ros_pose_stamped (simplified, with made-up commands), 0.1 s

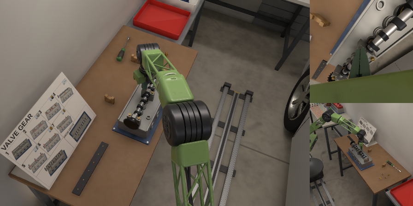R 971 -302 148, 0 0 -100, 3 -100 0, 0. Base. Camera 287 197 1205, 45 -38 -81, -53 -84 11
pose: {position: {x: 0.9710, y: -0.3024, z: 0.1482}, orientation: {x: 1.000, y: 0.013, z: 0.001, w: 0.001}}
gripper: {position: 0.0000}
base: {forward: 0.0000, left: 0.0000, turn_left: 0.000}

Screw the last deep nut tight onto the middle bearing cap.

pose: {position: {x: 0.9709, y: -0.3024, z: 0.1483}, orientation: {x: 0.982, y: 0.191, z: 0.001, w: 0.001}}
base: {forward: 0.0001, left: -0.0001, turn_left: 0.000}
